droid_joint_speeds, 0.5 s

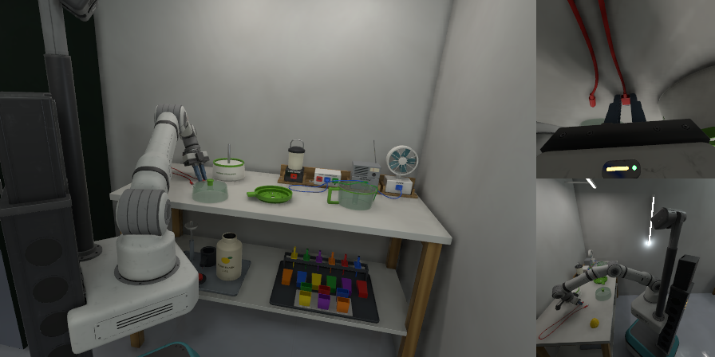R joints -61 56 57 -19 91 142, 428 511 15, 11 -48 -87, 97 23 0, 16. Torso joints 331. Base. Camera -101 -765 452, 55 78 -30, 83 -56 6

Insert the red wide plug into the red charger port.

[0.00, -0.02, -0.03, 0.00, 0.04, -0.02, 0.95, 0.000, 0.000, 0.000, 0.000]
